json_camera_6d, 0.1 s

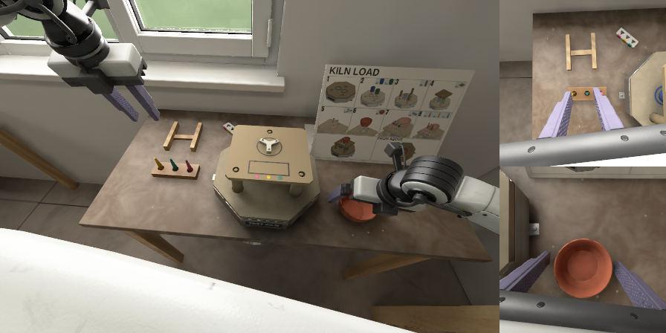R 306 108 538, 8 34 94, 97 20 -15, 124. L -257 -127 454, -1 33 94, 100 -3 2, 41. Base. Camera 524, 0 -60 -80
{"right": {"position": [0.306, 0.108, 0.538], "rotation": [0.238, -0.920, 0.311, 0.968, 0.199, -0.150], "gripper": 0.124}, "left": {"position": [-0.257, -0.127, 0.454], "rotation": [-0.039, -0.943, 0.332, 0.999, -0.034, 0.019], "gripper": 0.041}, "base": [0.000, 0.000, 0.000]}

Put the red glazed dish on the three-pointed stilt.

{"right": {"position": [0.306, 0.108, 0.538], "rotation": [0.238, -0.921, 0.308, 0.968, 0.200, -0.150], "gripper": 0.086}, "left": {"position": [-0.257, -0.127, 0.454], "rotation": [-0.039, -0.943, 0.332, 0.999, -0.034, 0.019], "gripper": 0.041}, "base": [0.000, 0.000, 0.000]}
